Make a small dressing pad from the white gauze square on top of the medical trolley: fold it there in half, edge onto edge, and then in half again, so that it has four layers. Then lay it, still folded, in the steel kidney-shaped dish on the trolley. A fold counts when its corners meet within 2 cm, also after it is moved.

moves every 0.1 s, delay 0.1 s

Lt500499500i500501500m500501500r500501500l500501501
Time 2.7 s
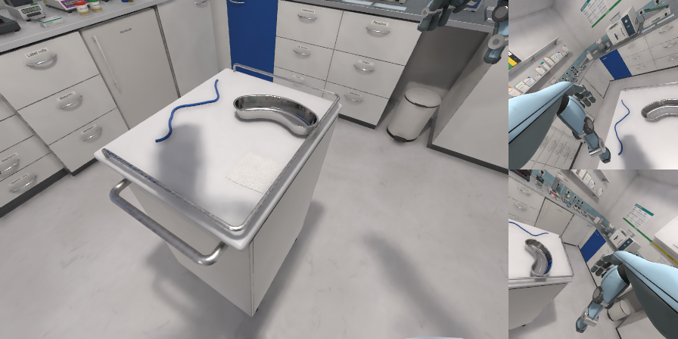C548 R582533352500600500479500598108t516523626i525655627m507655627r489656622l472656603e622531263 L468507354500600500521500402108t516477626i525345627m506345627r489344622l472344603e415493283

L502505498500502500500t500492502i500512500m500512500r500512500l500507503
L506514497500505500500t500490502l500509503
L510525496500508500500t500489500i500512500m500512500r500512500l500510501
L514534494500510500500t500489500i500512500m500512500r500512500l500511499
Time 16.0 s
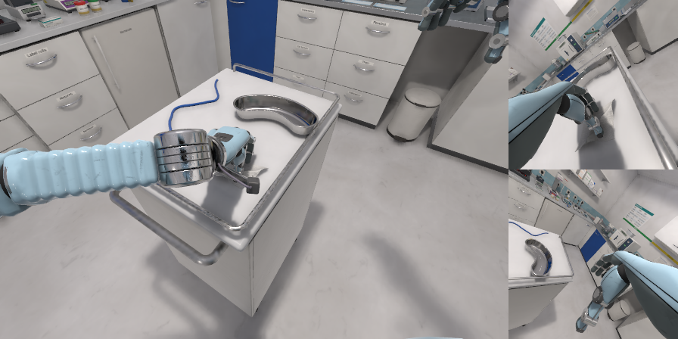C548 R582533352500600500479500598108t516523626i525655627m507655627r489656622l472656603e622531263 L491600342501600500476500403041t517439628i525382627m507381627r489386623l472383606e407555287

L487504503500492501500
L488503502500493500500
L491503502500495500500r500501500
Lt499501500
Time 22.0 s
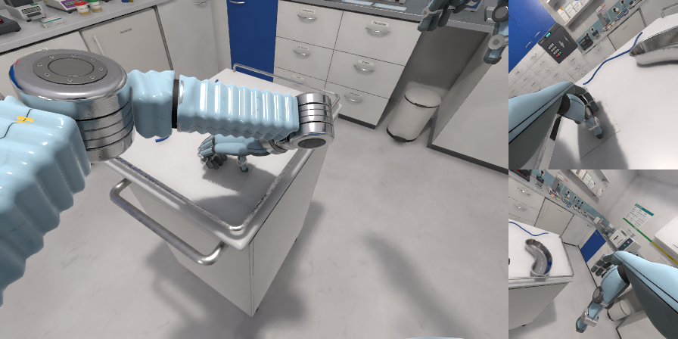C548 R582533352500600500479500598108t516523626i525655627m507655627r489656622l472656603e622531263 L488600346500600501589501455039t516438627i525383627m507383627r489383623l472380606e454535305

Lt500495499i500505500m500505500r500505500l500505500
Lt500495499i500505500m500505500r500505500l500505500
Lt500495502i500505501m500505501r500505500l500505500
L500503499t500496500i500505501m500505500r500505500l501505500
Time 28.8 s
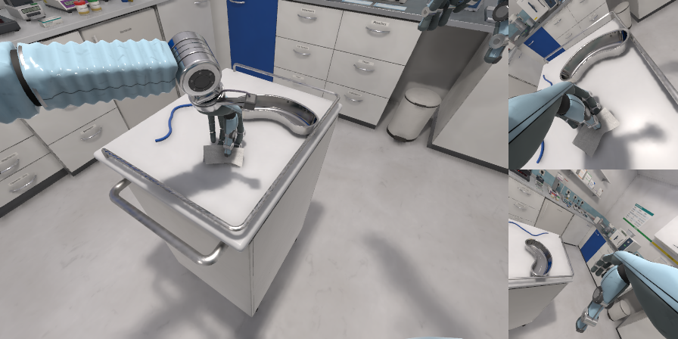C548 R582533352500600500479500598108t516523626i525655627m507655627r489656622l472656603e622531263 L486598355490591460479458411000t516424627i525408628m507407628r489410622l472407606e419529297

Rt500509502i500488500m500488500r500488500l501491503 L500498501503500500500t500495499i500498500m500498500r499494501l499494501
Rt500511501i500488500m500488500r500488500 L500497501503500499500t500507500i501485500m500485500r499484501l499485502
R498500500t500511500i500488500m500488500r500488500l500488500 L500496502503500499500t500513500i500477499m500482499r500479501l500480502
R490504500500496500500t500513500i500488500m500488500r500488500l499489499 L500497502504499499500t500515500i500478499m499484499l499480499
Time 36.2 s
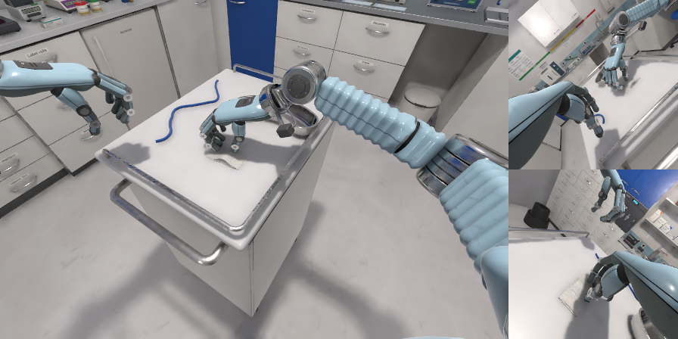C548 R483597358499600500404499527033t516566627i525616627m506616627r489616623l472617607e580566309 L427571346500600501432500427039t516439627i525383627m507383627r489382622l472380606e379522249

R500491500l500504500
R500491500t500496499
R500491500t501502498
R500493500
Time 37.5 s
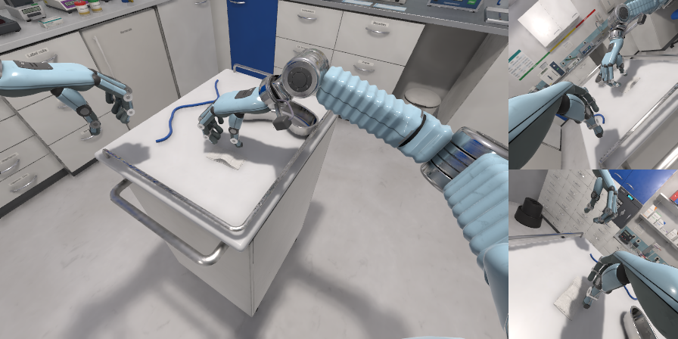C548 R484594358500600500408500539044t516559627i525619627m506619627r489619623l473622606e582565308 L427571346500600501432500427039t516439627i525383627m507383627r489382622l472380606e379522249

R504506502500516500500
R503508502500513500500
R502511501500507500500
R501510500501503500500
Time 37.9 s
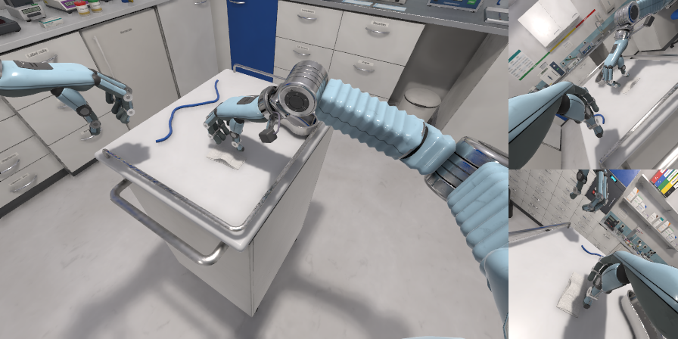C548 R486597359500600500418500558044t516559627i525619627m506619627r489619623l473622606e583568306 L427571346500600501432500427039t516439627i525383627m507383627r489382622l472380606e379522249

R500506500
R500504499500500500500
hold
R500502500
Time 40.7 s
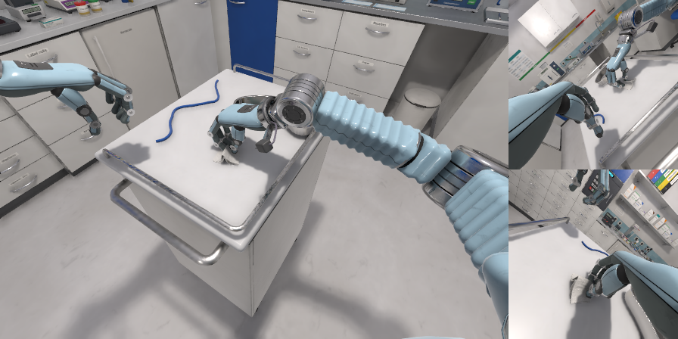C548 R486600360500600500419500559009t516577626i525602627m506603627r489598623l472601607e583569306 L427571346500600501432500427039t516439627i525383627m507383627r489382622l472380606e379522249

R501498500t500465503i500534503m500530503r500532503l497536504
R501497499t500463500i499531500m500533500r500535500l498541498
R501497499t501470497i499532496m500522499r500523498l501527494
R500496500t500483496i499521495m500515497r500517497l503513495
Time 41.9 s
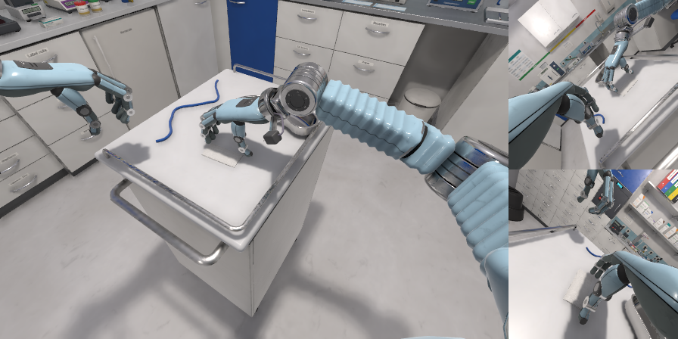C548 R485597358500600500411500546096t516533626i525646627m507645627r489646622l472649606e583566307 L427571346500600501432500427039t516439627i525383627m507383627r489382622l472380606e379522249

R498498497500494500500
R498498498500493500500
R498498498500494500500
R498498498500495500500
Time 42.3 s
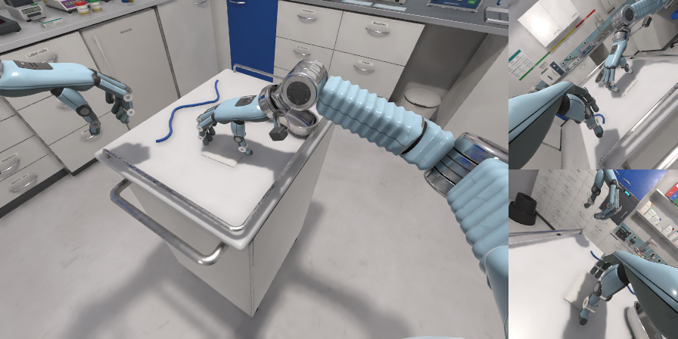C548 R484596357500600501407500537096t516533626i525646627m507645627r489646622l472649606e582565308 L427571346500600501432500427039t516439627i525383627m507383627r489382622l472380606e379522249

R499499499499497500500
hold
hold
hold
R498501501501504500500t500498502i500504500m500504500r500504500l500504500
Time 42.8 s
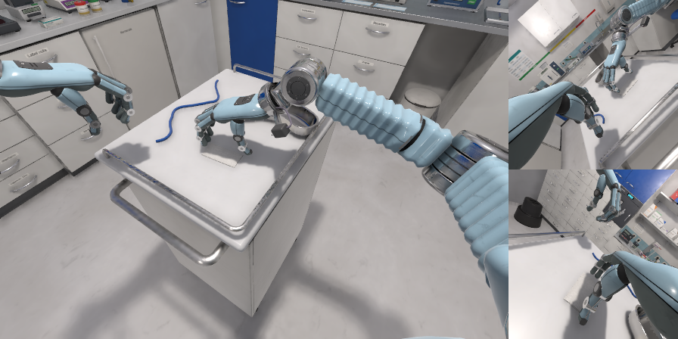C548 R483596357500600500406500534096t516533626i525646627m507645627r489646622l472649606e582565309 L427571346500600501432500427039t516439627i525383627m507383627r489382622l472380606e379522249

R496503503501507500500t500496500l500506497
R495504504500508501500l500504498
R496505504500508501500l501500501
R498506502
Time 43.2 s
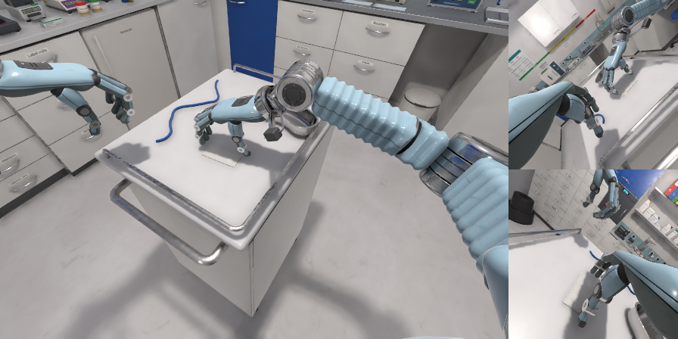C548 R482597358499600500410499544104t516529627i525649627m507649627r489650622l472654604e581567308 L427571346500600501432500427039t516439627i525383627m507383627r489382622l472380606e379522249

R499506501
R500504500
hold
hold
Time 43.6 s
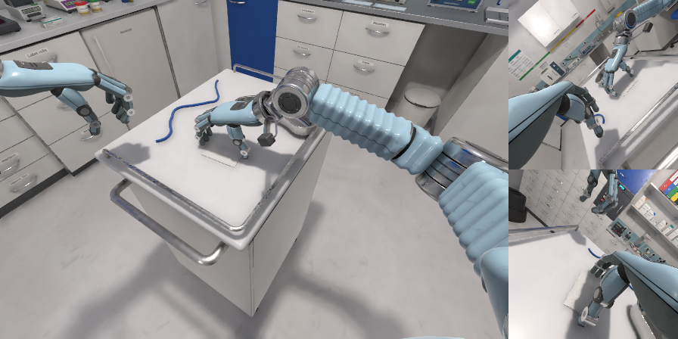C548 R481599359499600500411499546104t516529626i525649627m507649627r489650622l473652606e580568308 L427571346500600501432500427039t516439627i525383627m507383627r489382622l472380606e379522249

hold
R500500500
R500502500
R500503500
R500503499
R500503499
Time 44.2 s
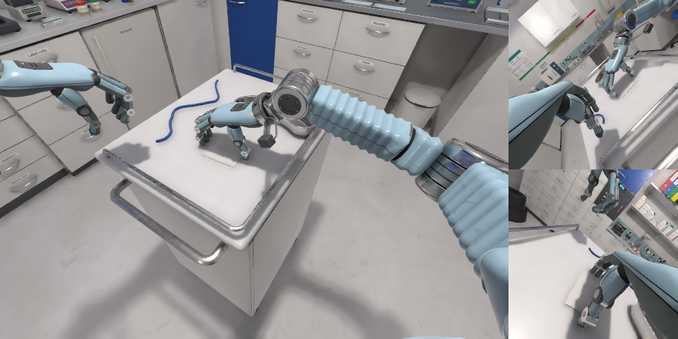C548 R481600359499600500411499546104t516529626i525649627m507649627r489650622l473652606e580568308 L427571346500600501432500427039t516439627i525383627m507383627r489382622l472380606e379522249

R500503499
R500504500
hold
Rm500501500
Rt500501500
hold
Rm500501500
hold
Rt500504502i500488500m500488500r500488500l500490501
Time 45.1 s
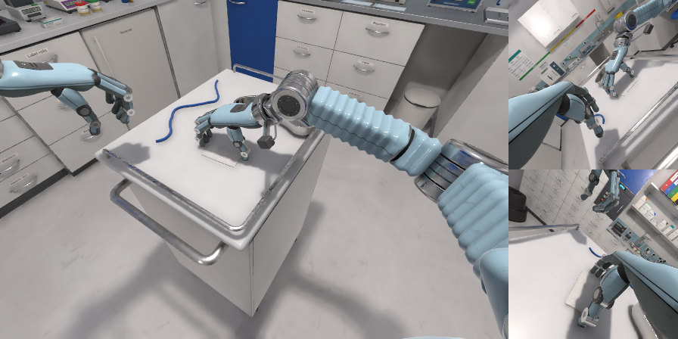C548 R481600359499600500411499546105t516528626i525649627m507649627r489650622l473652606e580568308 L427571346500600501432500427039t516439627i525383627m507383627r489382622l472380606e379522249

R501503500t500511502l500488500
Rt500512501i500488500m500487500r500488500l499489499
Rt500514500l499498498
R500503500t500510500i500495500m500496500r500496500l500497500
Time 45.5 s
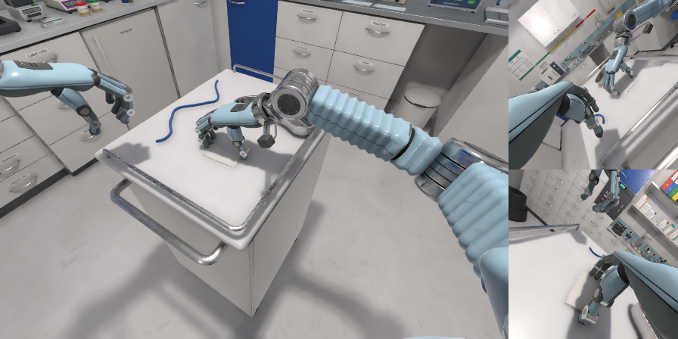C548 R481600359500600500411500546084t516535629i525636627m507636627r489637622l472640606e580568308 L427571346500600501432500427039t516439627i525383627m507383627r489382622l472380606e379522249

Rl500497500
Rt500506499
R501503500t500499500i500494500m500495500r500493500l500493500
R500502500t500507501i500488500m500491500r500489500l500490500
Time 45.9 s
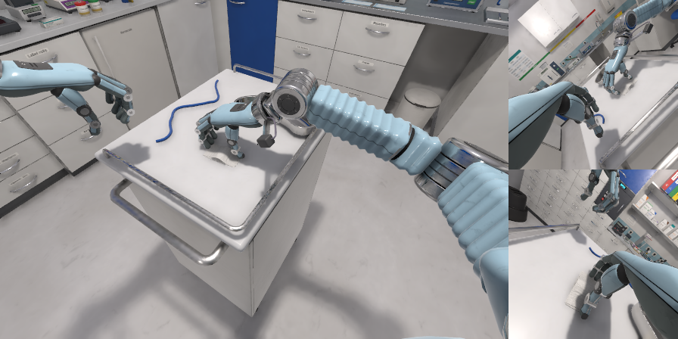C548 R481600359500600500411500546075t516541627i525632627m506633627r489633622l472635606e580568308 L427571346500600501432500427039t516439627i525383627m507383627r489382622l472380606e379522249

Rt500513501i500485500m500490500l500491500
Rt500511501i500490500r500493500l500493500
Ri500494500m500494500r500493500l500493500
Rt501503500i500496500m500494500r500491500l500491500
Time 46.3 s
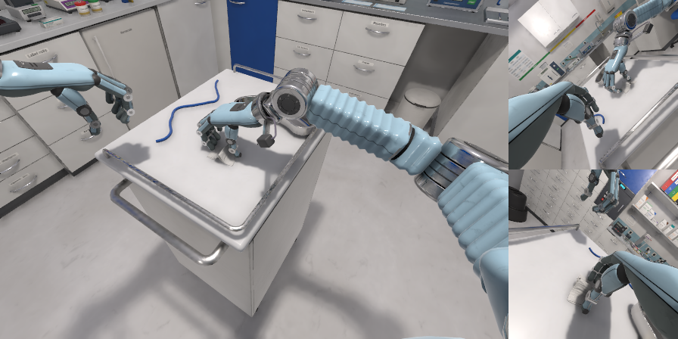C548 R481600359500600500411500546053t516551628i525618627m506623627r489622622l472624606e580568308 L427571346500600501432500427039t516439627i525383627m507383627r489382622l472380606e379522249

Rt501501500i500498500
Rm500497500r500495500l500495500
Ri500499500m500498500r500496500l500496500
hold
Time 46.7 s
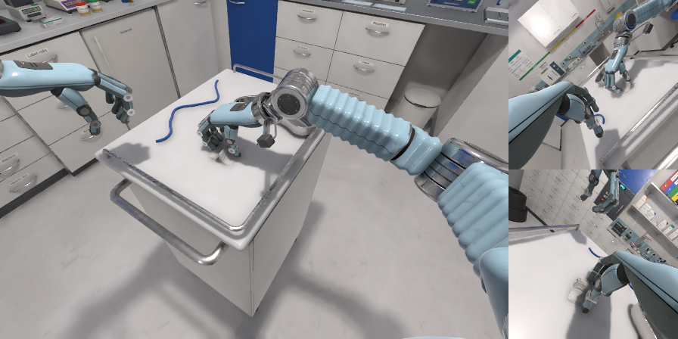C548 R481600359500600500411499546049t516551628i525616627m506618627r489614622l472616606e580568308 L427571346500600501432500427039t516439627i525383627m507383627r489382622l472380606e379522249

hold
R500501500t500502500i500499500m500498500
R501502500t500506500i500497500m500497500
R501503499t500507500i500496500m500497500r500499500l500499500
Ri500496500m500497500r500498500l500498500
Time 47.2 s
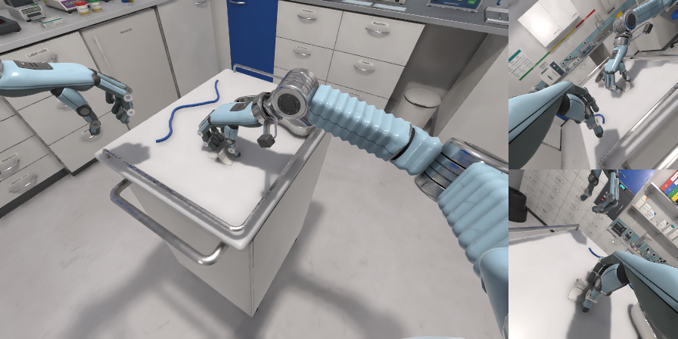C548 R481600359499600500411499546043t516555628i525613627m506615627r489612622l472614606e580568308 L427571346500600501432500427039t516439627i525383627m507383627r489382622l472380606e379522249

Ri500497500r500497500l500497500
R500502500m500498500r500496500l500497500
R500501500t500501500m500498500l500497500
R500500500t500500499
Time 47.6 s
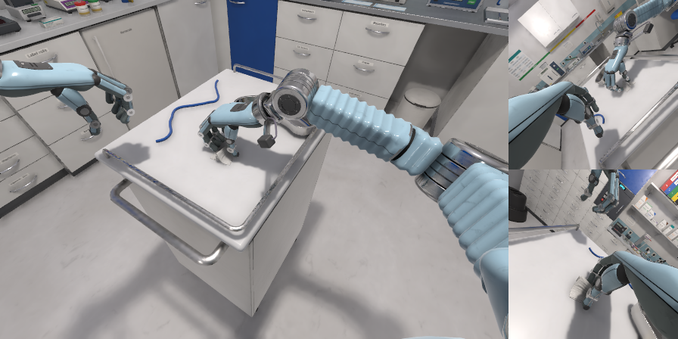C548 R481600359499600500411499546038t516557628i525610627m506612627r489608622l472611606e580568308 L427571346500600501432500427039t516439627i525383627m507383627r489382622l472380606e379522249

Rr500498500l500498500
R500499500
Ri500499500m500499500r500498500l500498500
Rm500498500
Rr500498500
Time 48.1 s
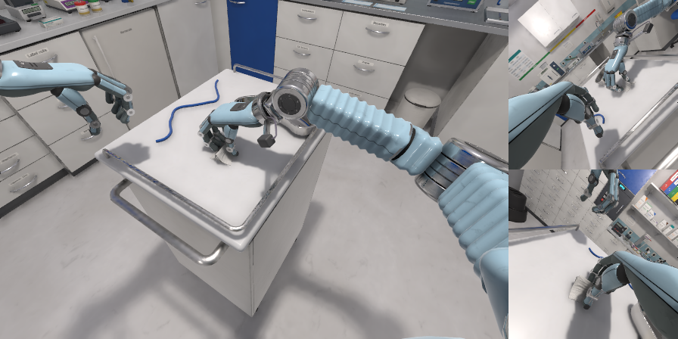C548 R481600359499600500411499546036t516558627i525610627m506610627r489606622l472608606e580568308 L427571346500600501432500427039t516439627i525383627m507383627r489382622l472380606e379522249

Rl500499500
Ri500499500
Rt500501500
Rt500503500i500498500m500499500l501499500
R501499500t500506500i500496500m500497500
Rt500508499i500494499m500496499r500499500
R500499499t500507499r500498500l500498500
Rt500506499i500495499m500496499r500497500l500497500
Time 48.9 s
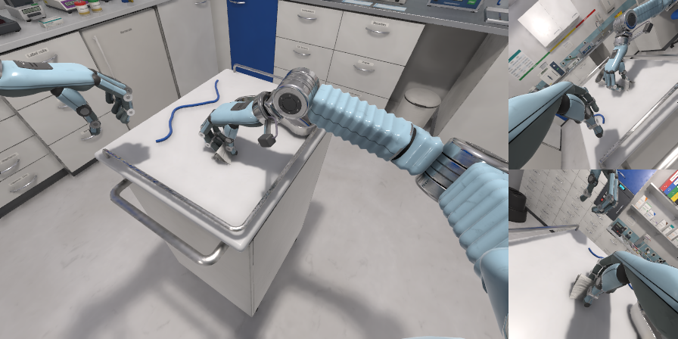C548 R481599359499600500411499546025t516564627i525604627m506607627r489604622l473607606e580568308 L427571346500600501432500427039t516439627i525383627m507383627r489382622l472380606e379522249

R500499500t500506499i500495500m500495500r500495500l500495500
R500498500t500506498i499493500m500493500r500493500l500493500
Rt500507498i499491499m500491500r499491500l500491500
R500498500
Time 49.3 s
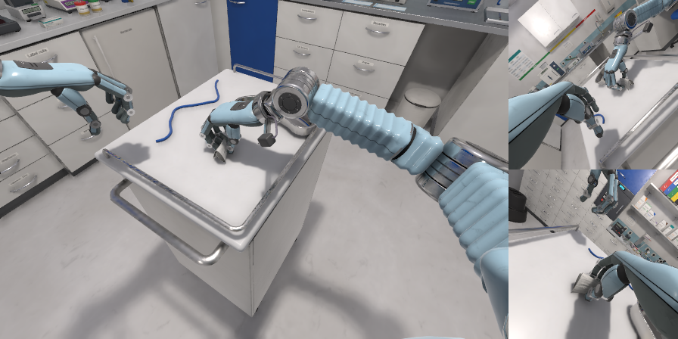C548 R481599359499600500411499546010t516573626i524598626m506600626r489598622l472600606e580568308 L427571346500600501432500427039t516439627i525383627m507383627r489382622l472380606e379522249

R500498500t500505499i500495499m500495500r500495500l500495500
R500498500t501505497i500495500m500496500r500496500l500497500
R500498499m500496500
hold
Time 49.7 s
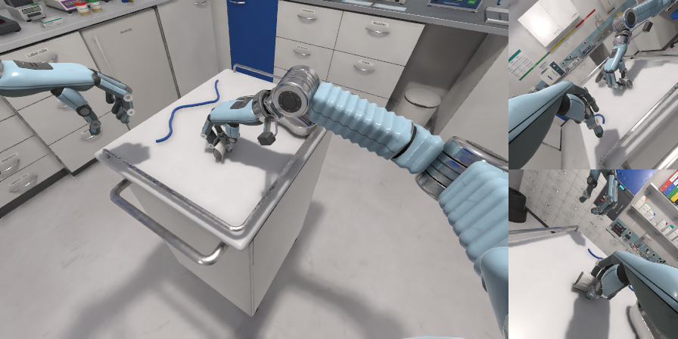C548 R481598359499600500411499546002t516576626i524593626m506595627r489591622l472594606e580567308 L427571346500600501432500427039t516439627i525383627m507383627r489382622l472380606e379522249

R501499500
R501499500
R500499500
hold
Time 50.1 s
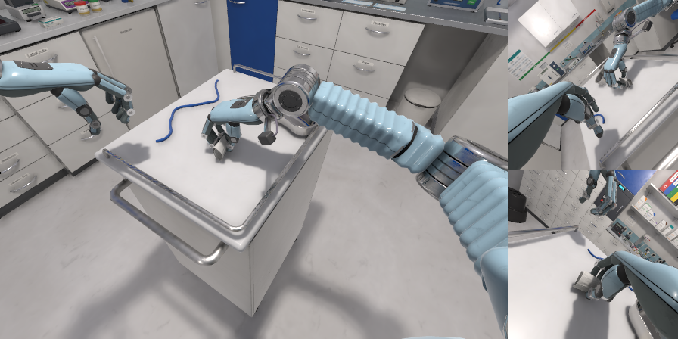C548 R481598359499600500411499546002t516575625i525592626m506594627r488590622l472593606e580567308 L427571346500600501432500427039t516439627i525383627m507383627r489382622l472380606e379522249

hold
R499497499504500496500
R499494498508501491500
R498493497510500489500
R497494497510499488500
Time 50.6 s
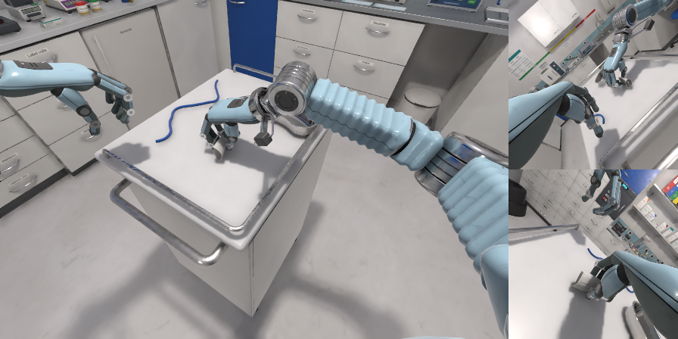C548 R481596359508599508411503546002t516575625i525592626m506594627r488590622l472593606e579565310 L427571346500600501432500427039t516439627i525383627m507383627r489382622l472380606e379522249

R498496498511499487500t500505498
R498497498512498488500
R498498497512498488500
R498499497512498488500
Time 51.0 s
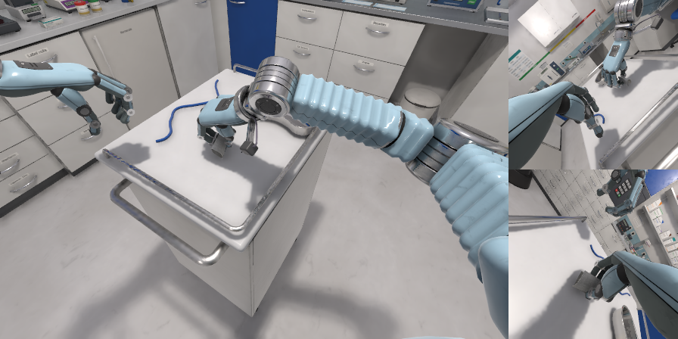C548 R481595359525594525412512546002t516575625i524592626m506594627r488590622l472593606e574561314 L427571346500600501432500427039t516439627i525383627m507383627r489382622l472380606e379522249

R498499498512498488500
R498499498511497488500
R498500498511497488500
R497501498512498489500
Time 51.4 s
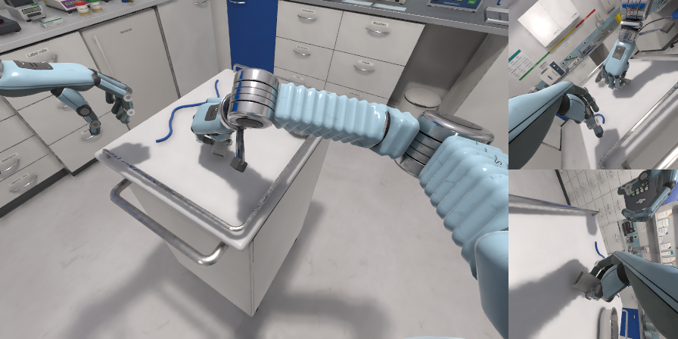C548 R481594359540582542413520546002t516575625i524592626m506594627r488590622l472593606e569559317 L427571346500600501432500427039t516439627i525383627m507383627r489382622l472380606e379522249

R495506500511499489500
R491510503509499490500
R489511505506500494500
R489508505
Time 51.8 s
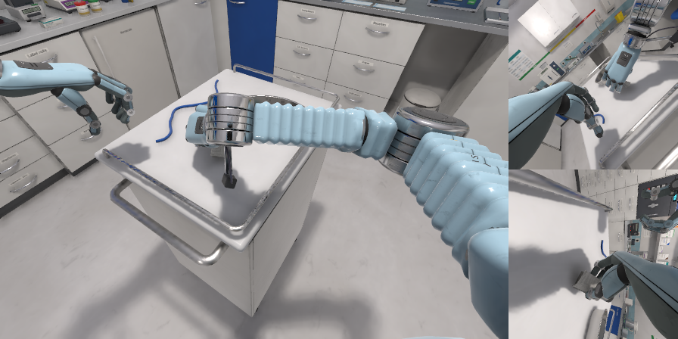C548 R478596360551567554416525547002t516575625i524592627m506594627r488590622l472593606e561561318 L427571346500600501432500427039t516439627i525383627m507383627r489382622l472380606e379522249

R493505503
hold
hold
hold
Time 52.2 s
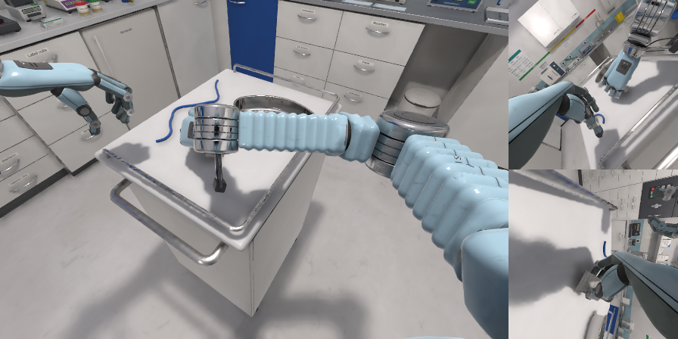C548 R476598361551566554416525548002t516575625i525592627m507594627r488590622l472593606e559561318 L427571346500600501432500427039t516439627i525383627m507383627r489382622l472380606e379522249

R502490501
R505478503
R508467505
R512462508
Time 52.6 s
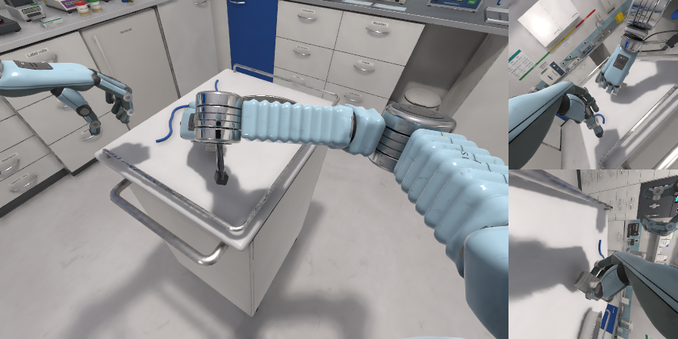C548 R478590363551567554416525548002t516575625i524592627m507594627r488590622l472593606e561557320 L427571346500600501432500427039t516439627i525383627m507383627r489382622l472380606e379522249

R521465514499502502500e519476502
R532472521498504503500
R539484525498505505500
R541493527498506506500
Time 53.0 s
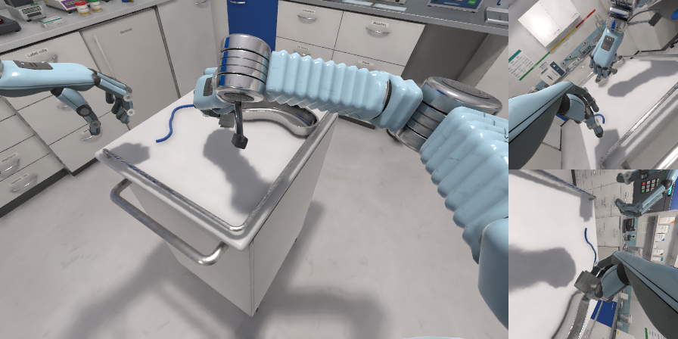C548 R490578371550570551417522551002t516575625i524592627m507594627r488590622l472593606e571549318 L427571346500600501432500427039t516439627i525383627m507383627r489382622l472380606e379522249

R542498528498506506500
R543499529498506505500
R543500528498506506500
R542500528498506506500
